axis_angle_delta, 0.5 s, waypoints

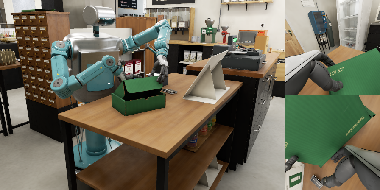R 491 79 99, 19 96 -20, 13 -22 -97, 63, tips 15 8 124, 21 86 126, 4 86 125. L 620 89 155, -4 -50 -86, -100 9 0, 57, tips 15 -11 124, 21 -82 125, 5 -84 126. Base. Camera 1512 -651 425, -77 57 -30, 59 81 0

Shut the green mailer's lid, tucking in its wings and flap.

right position: 0.0 0.0 0.0; rotation: 0.22 -0.82 0.52 0.1; gripper: 6.4; thumb: 0.0 0.0 0.0; index: 0.1 0.1 -0.1; middle: 0.0 -0.1 0.1
left position: -0.9 0.0 -1.8; rotation: 0.18 0.98 -0.01 2.5; gripper: 5.4; thumb: 0.0 0.0 0.0; index: 0.0 0.0 0.0; middle: -0.1 0.6 -0.1
base: 0.0 0.0 0.0
